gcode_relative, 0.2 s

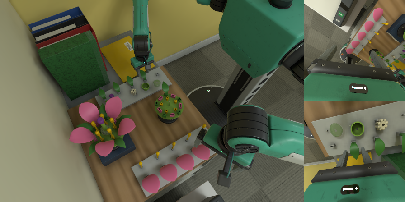R 516 -251 872, 1 1 -100, 100 0 1, 43. L 575 318 1159, 0 0 -100, 42 -91 0, 110. Base. Camera 799 349 1716, -24 -43 -87, -87 50 -1

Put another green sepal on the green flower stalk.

T1 G91 G1 X0.6 Y0.6 Z-8.0
